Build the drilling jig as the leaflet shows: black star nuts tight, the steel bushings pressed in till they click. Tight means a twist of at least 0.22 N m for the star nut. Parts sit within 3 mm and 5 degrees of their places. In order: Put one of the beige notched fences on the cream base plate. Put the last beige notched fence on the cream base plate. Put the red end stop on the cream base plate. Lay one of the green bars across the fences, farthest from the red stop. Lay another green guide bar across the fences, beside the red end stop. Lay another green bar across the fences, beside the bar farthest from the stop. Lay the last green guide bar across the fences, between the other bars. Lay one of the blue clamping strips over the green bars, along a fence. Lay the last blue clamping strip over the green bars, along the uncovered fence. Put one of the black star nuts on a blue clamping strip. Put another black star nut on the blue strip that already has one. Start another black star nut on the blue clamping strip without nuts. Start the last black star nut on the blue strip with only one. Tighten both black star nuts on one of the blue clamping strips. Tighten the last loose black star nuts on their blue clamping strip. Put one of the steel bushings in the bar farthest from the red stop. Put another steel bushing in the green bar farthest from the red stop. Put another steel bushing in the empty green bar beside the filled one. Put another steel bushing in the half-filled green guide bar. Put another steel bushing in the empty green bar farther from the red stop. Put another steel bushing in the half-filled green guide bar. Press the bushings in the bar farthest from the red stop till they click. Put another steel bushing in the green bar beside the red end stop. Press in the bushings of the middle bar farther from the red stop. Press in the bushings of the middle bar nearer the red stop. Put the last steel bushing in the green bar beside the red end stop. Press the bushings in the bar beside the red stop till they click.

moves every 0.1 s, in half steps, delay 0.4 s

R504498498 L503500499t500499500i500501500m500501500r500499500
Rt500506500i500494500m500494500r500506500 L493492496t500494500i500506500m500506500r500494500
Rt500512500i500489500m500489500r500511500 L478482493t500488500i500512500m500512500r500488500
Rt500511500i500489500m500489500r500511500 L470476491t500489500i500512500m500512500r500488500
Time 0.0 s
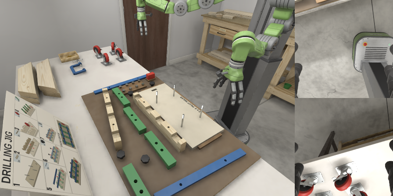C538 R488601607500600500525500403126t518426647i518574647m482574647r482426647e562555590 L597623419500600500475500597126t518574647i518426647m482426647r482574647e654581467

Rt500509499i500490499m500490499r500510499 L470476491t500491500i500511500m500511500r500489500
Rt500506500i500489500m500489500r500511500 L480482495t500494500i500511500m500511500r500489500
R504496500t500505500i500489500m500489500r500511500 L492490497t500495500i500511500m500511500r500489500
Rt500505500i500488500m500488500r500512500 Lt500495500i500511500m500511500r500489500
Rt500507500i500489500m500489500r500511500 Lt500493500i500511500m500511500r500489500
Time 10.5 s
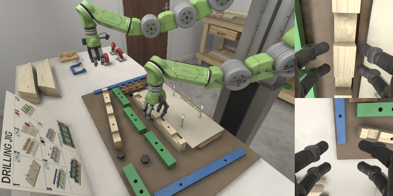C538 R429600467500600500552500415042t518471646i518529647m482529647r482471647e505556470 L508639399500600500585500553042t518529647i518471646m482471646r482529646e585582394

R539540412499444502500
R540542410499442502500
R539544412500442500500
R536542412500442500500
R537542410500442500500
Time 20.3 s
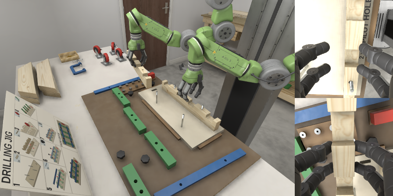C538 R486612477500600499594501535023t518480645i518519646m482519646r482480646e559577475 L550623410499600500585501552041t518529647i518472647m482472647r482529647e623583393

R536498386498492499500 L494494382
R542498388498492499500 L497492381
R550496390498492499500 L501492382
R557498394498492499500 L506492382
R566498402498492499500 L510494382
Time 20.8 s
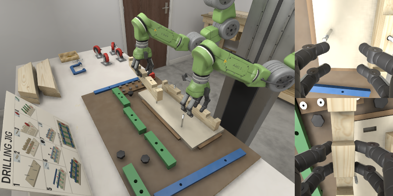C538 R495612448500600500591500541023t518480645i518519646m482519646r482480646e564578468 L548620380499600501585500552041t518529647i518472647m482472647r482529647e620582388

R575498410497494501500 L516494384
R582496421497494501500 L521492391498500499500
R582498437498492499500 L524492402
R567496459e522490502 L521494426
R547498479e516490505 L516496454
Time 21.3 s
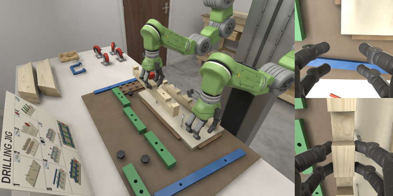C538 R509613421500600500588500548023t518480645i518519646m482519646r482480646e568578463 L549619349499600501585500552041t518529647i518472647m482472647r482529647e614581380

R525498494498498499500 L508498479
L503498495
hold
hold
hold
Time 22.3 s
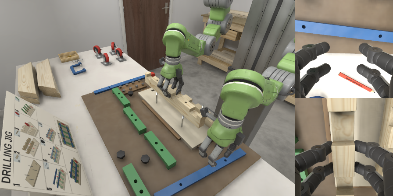C538 R525613408500600499585501552023t518480645i518519646m482519646r482480646e573577463 L553617329500600500585500552041t518529647i518472647m482472647r482529647e612580373

hold
R501506503
R502512504
R502512504
R501510503e500500500 L501498503
R502510501e502498501
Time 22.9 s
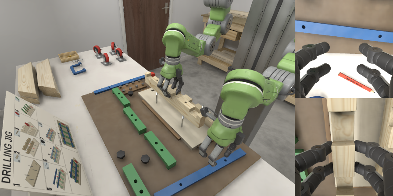C538 R525613408500600499585501552023t518480645i518519646m482519646r482480646e573578463 L553617329500600500585500552041t518529647i518472647m482472647r482529647e612579373

R502510501e502500501
hold
hold
hold
R502512504
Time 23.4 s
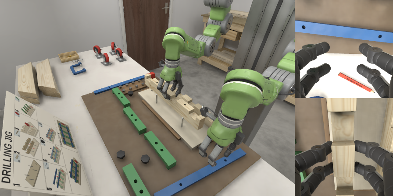C538 R525617409500600499585500552023t518480645i518519646m482519646r482480646e573579464 L553617329500600500585500552041t518529647i518472647m482472647r482529647e612579373

R502530504e502510504
R502550501e504518505
R502560501
R503560502500500500500
R503550502
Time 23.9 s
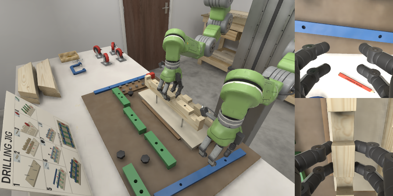C538 R525619409500600499585500552023t518480645i518519646m482519646r482480646e574581464 L553617329500600500585500552041t518529647i518472647m482472647r482529647e612579373

R503538502
R503524502
R502510504
hold
hold
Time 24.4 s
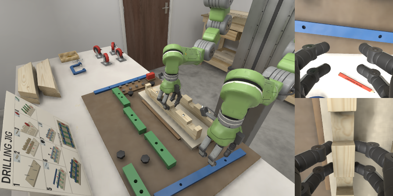C538 R525634409500600500586500552023t518480645i518519646m482519646r482480646e575587466 L553617329500600500585500552041t518529647i518472647m482472647r482529647e612580373

hold
Rt500515494i500477490m500477490r500523490 L482506503t500503500i500496500m500496500r500503500
Rt500499500i500499500m500499500r500501500 L458514503e469496489
R502500501i500501500m500501500r500499500 L430524504t500503500i500497500m500497500e452488483
Rt500499500i500501500m500502500 L408532505e441486481
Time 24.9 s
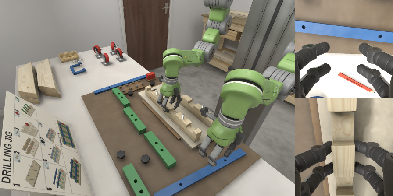C538 R525636409500600499586500552023t518480645i518519646m482519646r482480646e575588466 L553617329500600500585500552041t518529647i518472647m482472647r482529647e612580373

Rt500499500i500502500m500502500r500499500 L394538506499502502500
R501500503t500498500i500502500m500502500r500499500 L389536506
R501496503t500494500i500507500m500507500r500494500 L387536505
R502492501m500506500r500494500 L389536506
R502476501t500496500 L396534505
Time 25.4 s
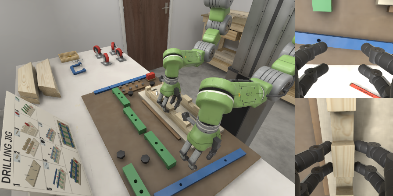C538 R525636409500600500586500552029t518477646i518522646m482522646r482477646e575588466 L534625330501600501586499552048t518532647i518468647m482468647r482531647e598577369

R498458503500502500500t500499501 L404532505
R477444512500514500500 L427524505
R452444522500528500500 L451514503
R430456542500540500500 L477506503
R419472561500544500500
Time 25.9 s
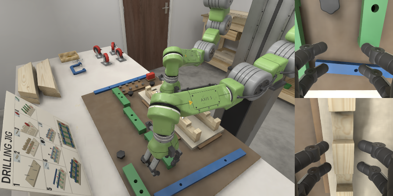C538 R525631409500600499586500551041t518471646i518529646m482528646r482471646e575586466 L506635331502600501586498551048t518532647i518468647m482468647r482532647e576568363

R421484576501546498500
R427488587502544501500
R439496594502542501500 L502498501
R446504601502540501500
R458510605502538501500
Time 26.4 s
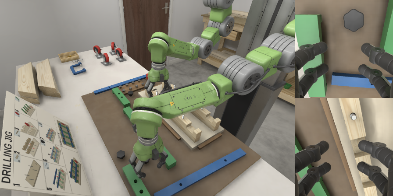C538 R507622421501600499598500520041t518472647i518529646m482529646r482471646e568581464 L500637331500600500586500551048t518532647i518468647m482468647r482532647e570564362

R466512608502536501500
R475512611502534501500
R484512612502534501500
R493512613502534501500
R500512612502534501500
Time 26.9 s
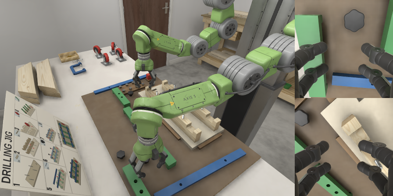C538 R494623447501600499599499485041t518472647i518529646m482529646r482471646e565582469 L499637331500600500586500551048t518532647i518468647m482468647r482532647e570564362

R509512613502534501500
R517514611503534499500
R528514608503536499500
R538512607503538499500
R549512604503540499500
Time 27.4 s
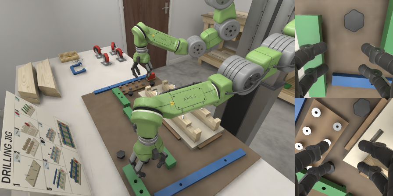C538 R492626476500600498589499455041t518472647i518529646m482529646r482471646e566584476 L499637331500600500586500551048t518532647i518468647m482468647r482532647e570564362

R556512597503540499500
R563512585503540499500
R565510570503538499500e533502496
R556508547503530499500
R541504529503520499500
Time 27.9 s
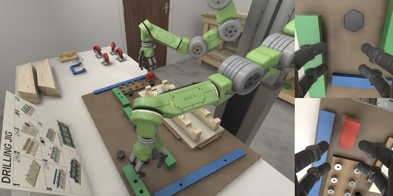C538 R502630504500600499569499427041t518472647i518529646m482529646r482471646e572587479 L499637331500600500586500551048t518532647i518468647m482468647r482532647e570564362

R523502512501512498500
hold
R501500498500500500500
hold
R502498501
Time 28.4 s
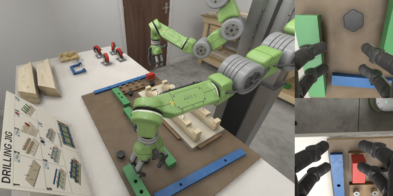C538 R513632515500600500550500413041t518472647i518529646m482529646r482471646e578588478 L500637331500600500586500551048t518532647i518468647m482468647r482532647e570563362

hold
hold
L505498499
hold
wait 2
B504502500
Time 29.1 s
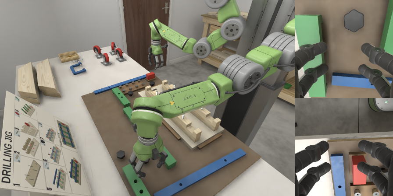C538 R513632515500600500550500413041t518472647i518529646m482529646r482471646e578588478 L499637331500600500586500551048t518532647i518468647m482468647r482532647e570564362

B513507500
B525513500
B533517500
B533517500
B524513500
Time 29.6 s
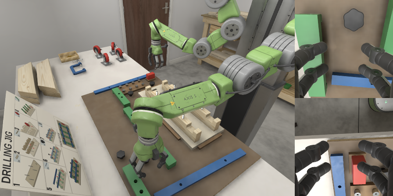C538 R513632515500600500550500413041t518472647i518529646m482529646r482471646e577588476 L499636331500600500586500551048t518532647i518468647m482468647r482532647e569564360

R503500502 B511506500
hold
hold
hold
hold
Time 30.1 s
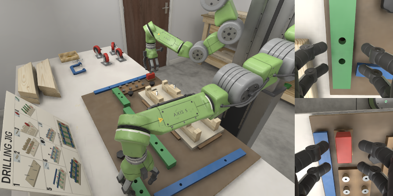C538 R503632499501600501550500413041t518472647i518529646m482529646r482471646e570588463 L490638314501600501586499551048t518532647i518468647m482468647r482532647e561564347

hold
hold
hold
hold
hold
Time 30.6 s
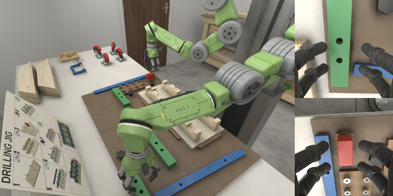C538 R506632503500600499550499413041t518472647i518529646m482529646r482471646e570588464 L492636318500600500586500551048t518532647i518468647m482468647r482532647e561563348

R504502505 L506498506
R500518500500498500500 L502516501
R495534497500496500500 L498534499500498500500
R498538496 L499540497
R501534498 L501532498
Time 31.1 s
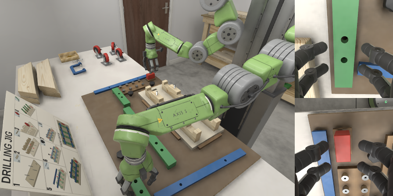C538 R505632501500600500550500413041t518472647i518529646m482529646r482471646e570588464 L491636317500600500586500551048t518532647i518468647m482468647r482532647e561564348

R504520500 L503516499
hold
L503498502
hold
hold
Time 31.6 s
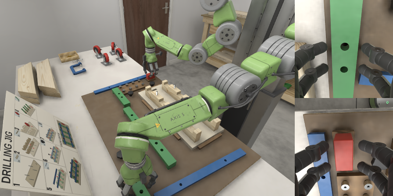C538 R504640501500600500551499414041t518472647i518529646m482529646r482471646e570591464 L490645317500600500585499552048t518532647i518468647m482468647r482532647e560564347

R500498500
hold
hold
L503498499
hold
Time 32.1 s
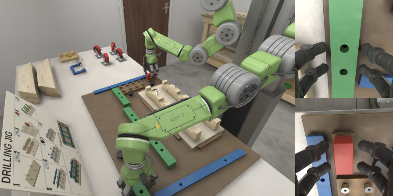C538 R504641501500600500551500414041t518472647i518529646m482529646r482471646e570591464 L490645317500600500585500552048t518532647i518468647m482468647r482532647e559563347

hold
hold
R503502499t500506500i500495500m500495500r500505500 L504500500t500494500i500506500m500506500r500494500
Rt500511500i500489500m500489500r500511500 L504502500t500489500i500511500m500511500r500489500
R503502499t500512500i500489500m500489500r500511500 Lt500488500i500512500m500512500r500488500
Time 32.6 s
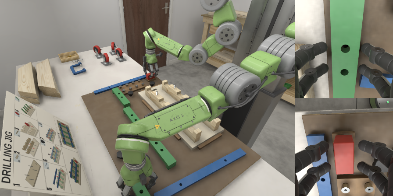C538 R504640501500600500551500414041t518472647i518529646m482529646r482471646e570591464 L490645317500600500585500552048t518532647i518468647m482468647r482532647e559563347

Rt500505500i500489500m500489500r500511500 Lt500497499i500504499m500504499r500495499
Ri500499500m500499500r500501500 Lt500487494i500520492m500520492r500480492
Rt500513494i500482493m500483493r500517493 Lt500475488i500537481m500536481r500464481
Rt500525488i500467483m500467483r500533483 Lt500469485i500543476m500543476r500457476
R502496501t500533482i500456473m500457473r500543473 L502494501t500470486r500458477
